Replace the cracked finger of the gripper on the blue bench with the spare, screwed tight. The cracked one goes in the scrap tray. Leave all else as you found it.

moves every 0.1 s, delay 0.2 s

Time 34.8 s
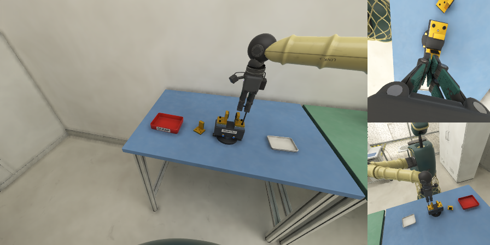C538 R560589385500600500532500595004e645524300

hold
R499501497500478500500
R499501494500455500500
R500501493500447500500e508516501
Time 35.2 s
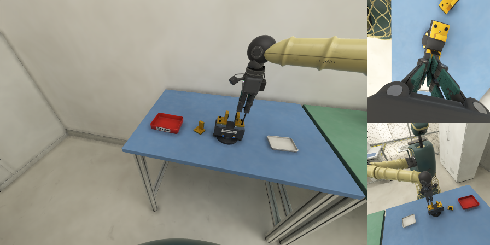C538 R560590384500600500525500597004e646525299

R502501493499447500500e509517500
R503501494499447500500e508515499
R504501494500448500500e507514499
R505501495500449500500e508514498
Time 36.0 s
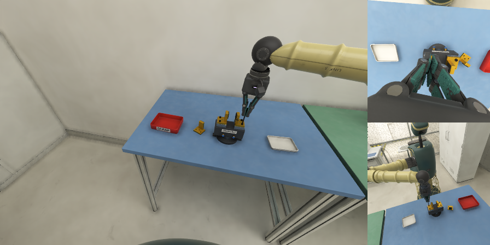C538 R563589380500600500404500527004e652537299

R506501501500448500500e504511500
R506501503500449499500e503512502
R505501504499449499500
R504501505499449499500
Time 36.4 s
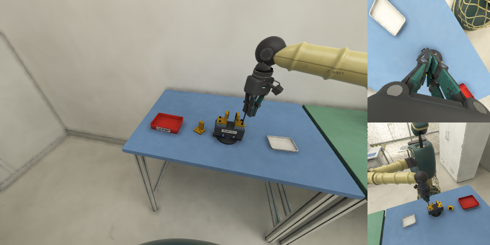C538 R566589380500600501412500452004e654541298

R503501505500449500500
R502501506500449500500
R501501506500449499500e499510506
R499501507500448499500e498511508
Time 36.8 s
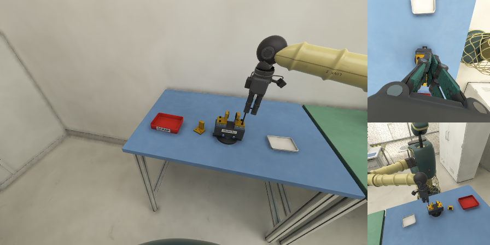C538 R567589382500600500469500405004e654544300

R498501507500448500500e497509508
R497501506500449500500e497507507
R495501505500449500500e497507507
R494501504500449499500e496506508
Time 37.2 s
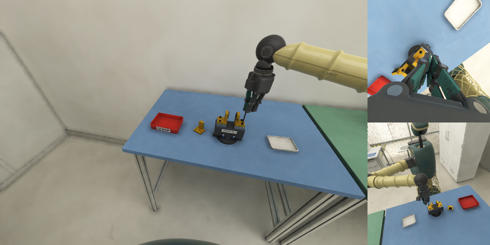C538 R567589385500600500544500410004e653548303

R493501503500448500500e496507508
R493501503500447500500e497508507
R493501501500446500500e497508507
R493501500500448500500
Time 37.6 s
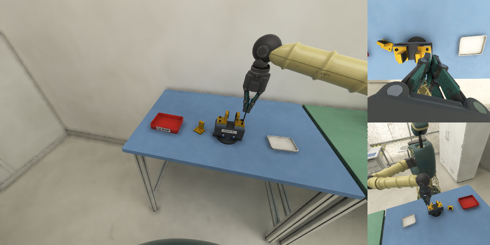C538 R565589387500600500594500467004e651551306

R495501499500464500500
hold
R499501500500497500500
hold
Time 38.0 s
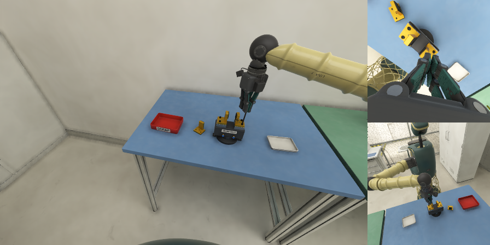C538 R563589387500600500596500527004e651553308

hold
R500497500500503500500
R501494500500510500500
R503494500500527500500
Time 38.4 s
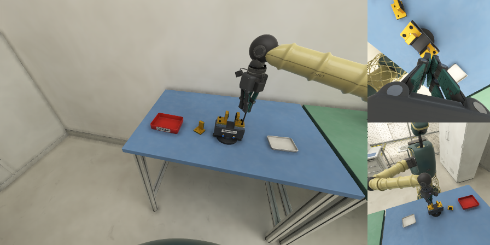C538 R563589387500600500596500528004e651552308

R505497499500543500500e502494495
R506499498500551500500e503495494
R506500498500553500500e503495494
R505499497500553500500e503495494
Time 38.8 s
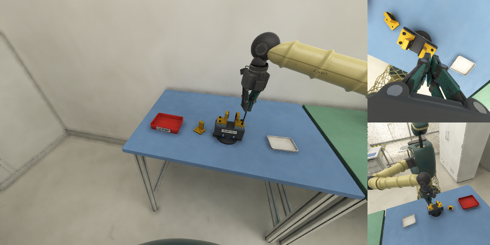C538 R565588387500600500598500481004e651550306

R504499496500552500500
R503499495500551500500
R503500494500550500500
R501499493500551500500
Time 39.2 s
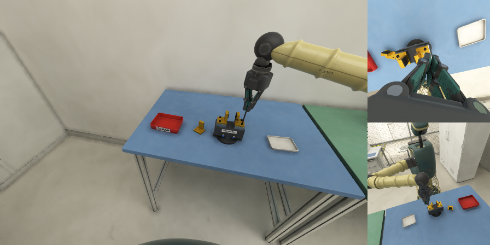C538 R567588386500600500556500417004e652547303

R500499493500551500500e502493494
R499499493500551500500e502495495
R497500494500551501500e501494495
R496499495500551500500e500492496
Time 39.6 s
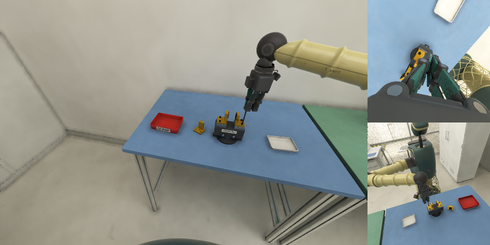C538 R568588383500600500483500402004e654544300

R495499495500551500500e499491497
R494500496500551500500e498489497
R494500496500551500500e497490498
R494499497500551500500e497491499
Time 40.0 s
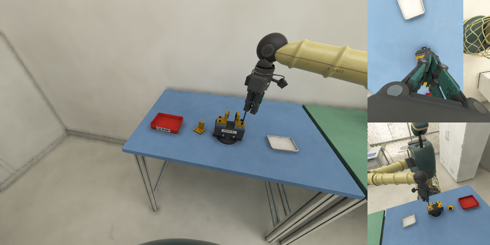C538 R566588381500600500419500441004e653539298

R493499499500550500500
R493500501500551500500
R493500502500551500500
R494499503501551500500e494489501
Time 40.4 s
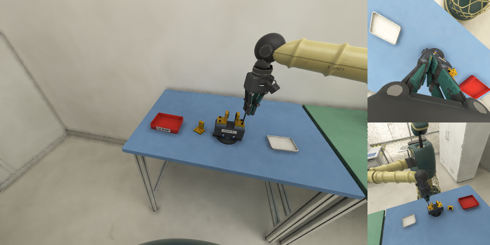C538 R563588380500600500401500513004e651534299

R494499503501552500500e494490501
R495500504500553500500e493488501
R496499506500553500500e493487501
R497499506500553500500e493486500
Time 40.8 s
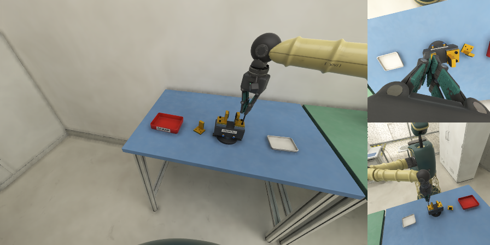C538 R561588381500600500439500579004e648529299

R499500506500553500500e493486500
R500499507501551500500e493487499
R500500505501534500500
R500502501500514500500
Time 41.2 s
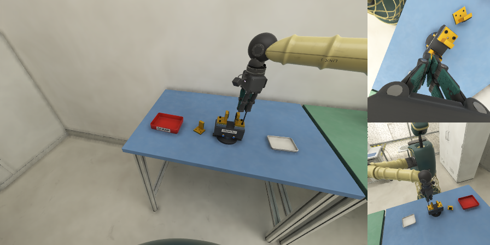C538 R560588384500600500514500599004e645524299

R500504499500500500500
R499505499500494500500
R499503499500495500500
hold
